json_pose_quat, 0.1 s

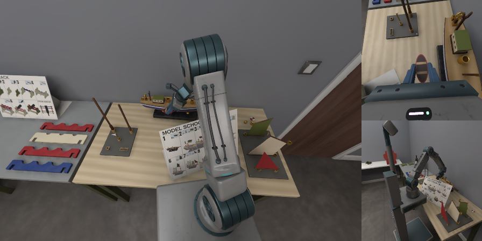R 577 139 192, 12 56 -82, 98 -20 0, 30. Base. Head -7 51. Camera -1 141 801, 62 -8 -78, -13 -99 0
{"arm": {"position": [0.577, 0.139, 0.192], "rotation": [0.188, -0.740, -0.603, -0.232], "gripper": 0.030}, "base": [0.000, 0.000, 0.000], "head": [-0.129, 0.889]}

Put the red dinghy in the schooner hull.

{"arm": {"position": [0.591, 0.086, 0.192], "rotation": [0.187, -0.742, -0.600, -0.233], "gripper": 0.000}, "head": [-0.129, 0.887]}
